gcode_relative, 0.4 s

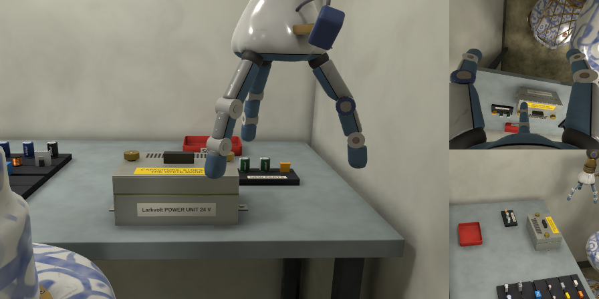R 267 -213 172, 0 0 -100, 0 100 0, 142, tips 0 -82 147, 71 41 147, -71 41 147. Base. Camera -116 -263 274, 93 25 -26, 26 -97 2

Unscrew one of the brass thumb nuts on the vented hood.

M100 (base) 8.8 3.8 0.0
